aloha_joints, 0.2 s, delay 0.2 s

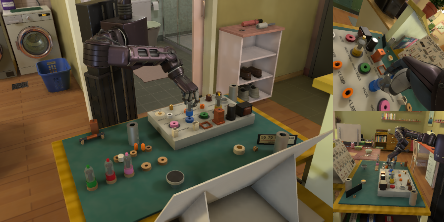R joints 107 53 -113 125 55 -69 85, 484 -158 135, 0 0 -100, 100 -6 0, 21, tips 13 22 104, 20 55 106, 5 56 105, -9 36 48, -18 35 43. Torso joints 612. Base. Camera 966 -993 640, -51 71 -49, 83 56 -4
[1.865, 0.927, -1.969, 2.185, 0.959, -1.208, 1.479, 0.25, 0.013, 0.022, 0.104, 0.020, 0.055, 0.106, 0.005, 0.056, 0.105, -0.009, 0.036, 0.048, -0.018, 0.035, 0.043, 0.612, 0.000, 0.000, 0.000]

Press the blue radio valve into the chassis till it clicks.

[1.838, 0.924, -1.989, 2.180, 0.916, -1.181, 1.506, 0.08, 0.013, 0.030, 0.102, 0.019, 0.049, 0.104, 0.006, 0.052, 0.104, -0.009, 0.037, 0.047, -0.018, 0.035, 0.043, 0.612, 0.000, 0.000, 0.000]
